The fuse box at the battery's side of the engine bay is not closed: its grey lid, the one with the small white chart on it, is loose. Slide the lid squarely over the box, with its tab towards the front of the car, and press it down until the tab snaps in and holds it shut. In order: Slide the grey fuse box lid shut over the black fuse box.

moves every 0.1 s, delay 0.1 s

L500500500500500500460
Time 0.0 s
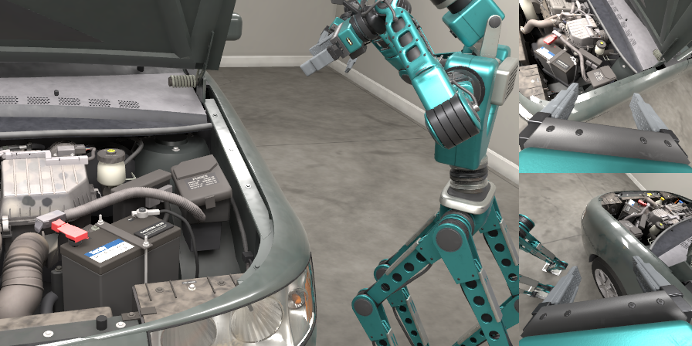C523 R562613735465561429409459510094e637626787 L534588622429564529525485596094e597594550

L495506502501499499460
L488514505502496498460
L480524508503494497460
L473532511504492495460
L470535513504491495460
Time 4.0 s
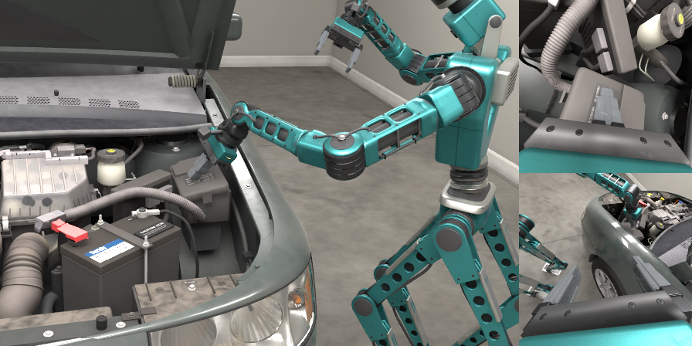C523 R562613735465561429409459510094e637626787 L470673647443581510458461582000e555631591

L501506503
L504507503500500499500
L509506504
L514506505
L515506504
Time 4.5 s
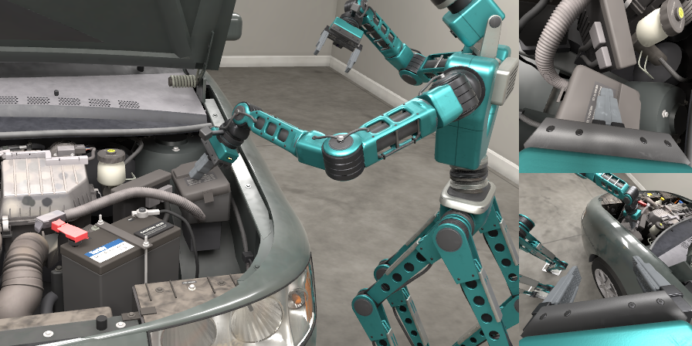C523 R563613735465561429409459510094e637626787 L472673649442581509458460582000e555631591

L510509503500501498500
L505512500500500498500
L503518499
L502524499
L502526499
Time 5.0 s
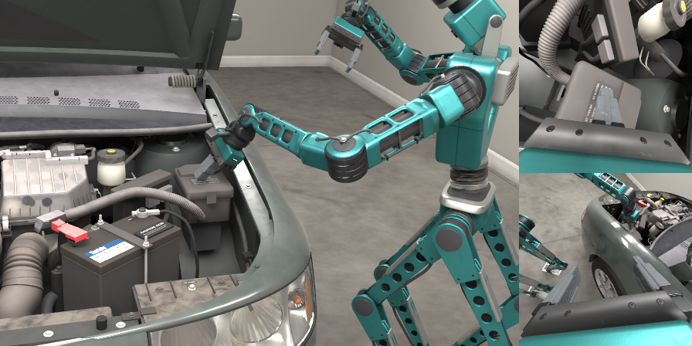C523 R563612735465561429409459510094e637626787 L474674649441580510459459581000e556632590

hold
hold
hold
L501510499
L502493499498500496540
L505475499499500497540
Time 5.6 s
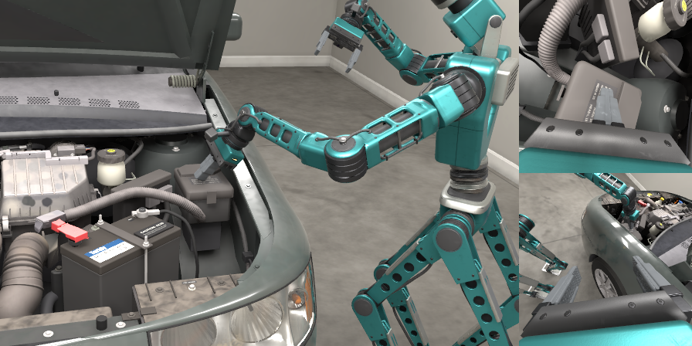C523 R562613735465561429409459510094e637626787 L474674649443581510458461582000e556632590

L508458500500500500540
L515457502500500500540
L523461504500500500540
L531465505500500500540
L534469505500500500540
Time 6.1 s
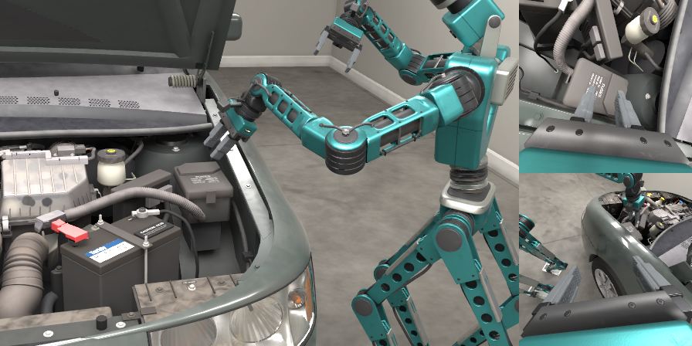C523 R562613735465561429409459510094e637626787 L483654650443582510458461582040e555626587

L531478504500500500540
L526486503500500500540
L515493502
hold
hold
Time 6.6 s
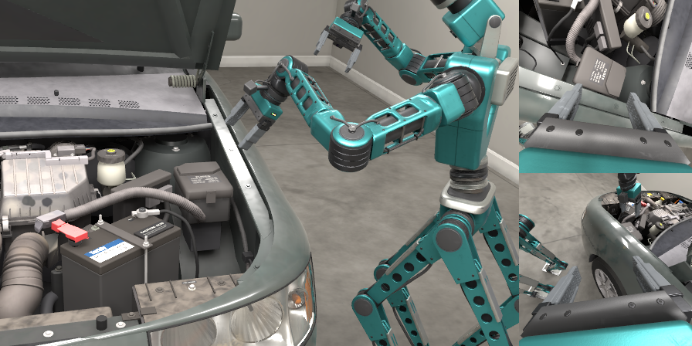C523 R562613735465561429409459510094e637626787 L496644652443582510458461582085e556622583

hold
hold
hold
L500500500
hold
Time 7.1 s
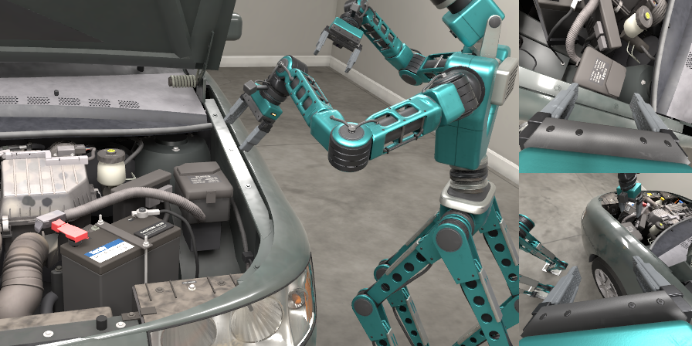C523 R562613735465561429409459510094e637626787 L496645652443582510458461582094e556622583

hold
hold
hold
hold
hold
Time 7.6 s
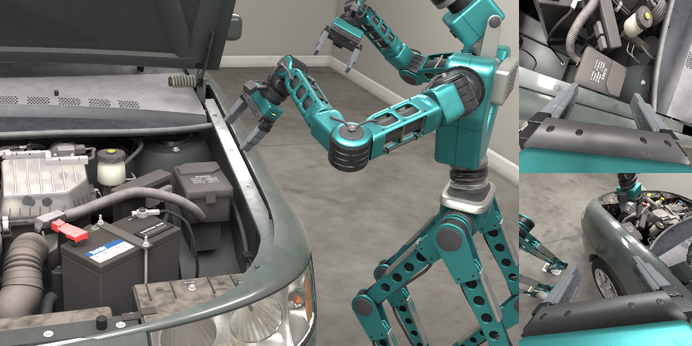C523 R562613735465561429409459510094e637626787 L496645652443582510458461582094e556622583

done
